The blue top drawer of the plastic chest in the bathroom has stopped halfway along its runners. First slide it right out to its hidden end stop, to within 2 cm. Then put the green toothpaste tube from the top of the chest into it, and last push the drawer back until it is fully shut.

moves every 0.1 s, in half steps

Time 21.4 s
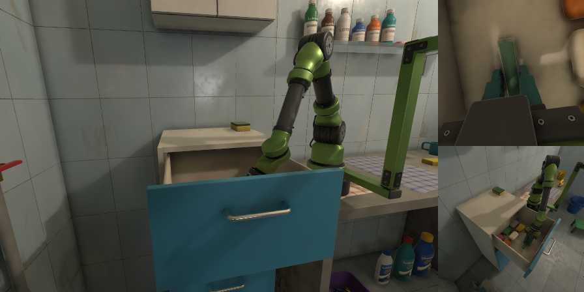C513 R504583369451587490480500598027e565468403

hold
hold
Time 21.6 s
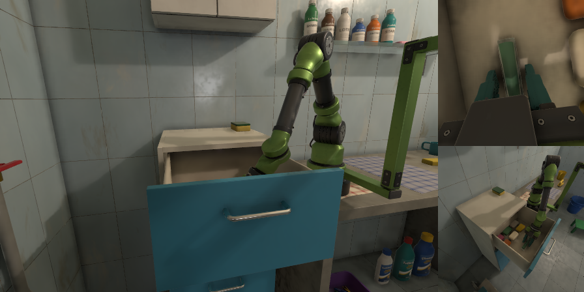C513 R504583369451587490480500598042e565468403

R500494500
R500482500
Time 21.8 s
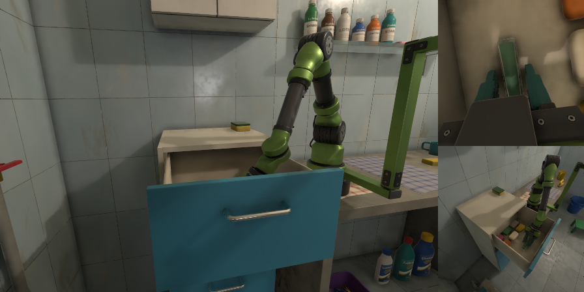C513 R504582369451587490480500598042e565468404

R500462500
R500438500
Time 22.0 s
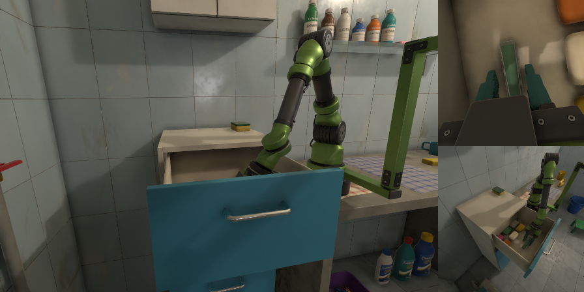C513 R505577369451587490480500598042e566466406

R500416500
R500400500
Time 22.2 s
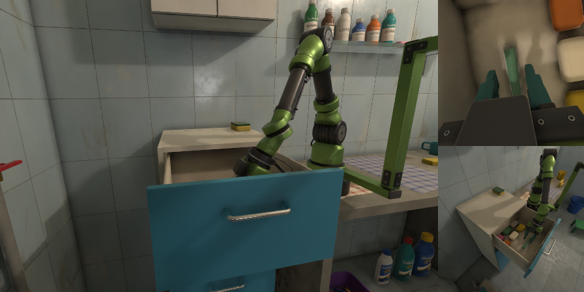C513 R505567369451586490480500598042e569463412

R500392500500500497500
R500390500502500493500
